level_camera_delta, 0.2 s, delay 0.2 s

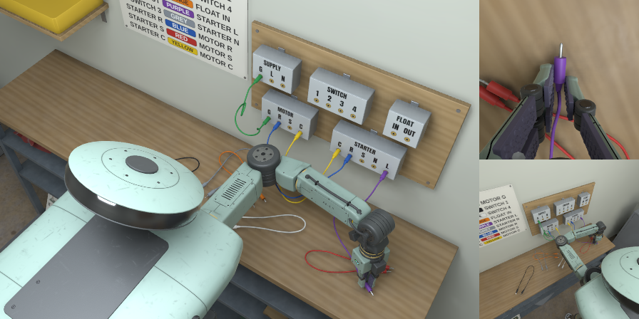R 330 1379 701, 4 100 -8, -89 0 -45, 11. Base. Camera 1410, -1 77 64, 100 1 0

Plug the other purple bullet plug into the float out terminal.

R496421507497465498489 B500500500
